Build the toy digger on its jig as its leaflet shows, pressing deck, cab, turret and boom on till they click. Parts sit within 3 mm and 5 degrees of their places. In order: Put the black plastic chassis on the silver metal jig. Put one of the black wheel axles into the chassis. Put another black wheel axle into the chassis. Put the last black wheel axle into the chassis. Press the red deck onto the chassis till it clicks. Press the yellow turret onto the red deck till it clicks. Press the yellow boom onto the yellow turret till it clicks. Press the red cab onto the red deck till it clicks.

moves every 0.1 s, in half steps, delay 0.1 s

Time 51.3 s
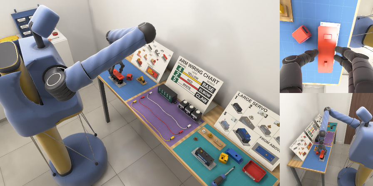C544 R451768593499600500421499439048t500464676i515535678m485534677e509634515

R496504497
hold
hold
hold
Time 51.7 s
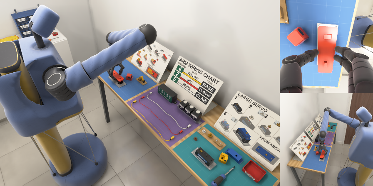C544 R450769592499600499421499439048t500464676i515535678m485534677e510635515

hold
hold
R496500502
hold
R498498501
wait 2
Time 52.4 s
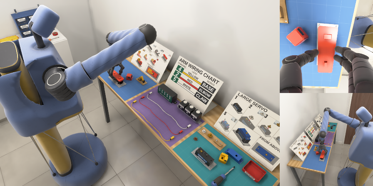C544 R450769592499600499421498439048t500464676i515535678m485534677e510635516

hold
R498502501
R498504501
R498504501
R498504501501502497500
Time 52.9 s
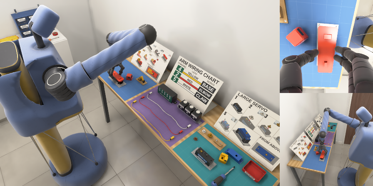C544 R451770592499600499421498439048t500464676i515535678m485534677e510636516

R496506500
R496506500500500500500
R498508501
hold
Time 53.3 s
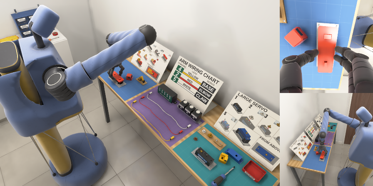C544 R450772592499600499421499439048t500464676i515535678m485534677e510637516

R498500501
hold
hold
R498502501
R498506501
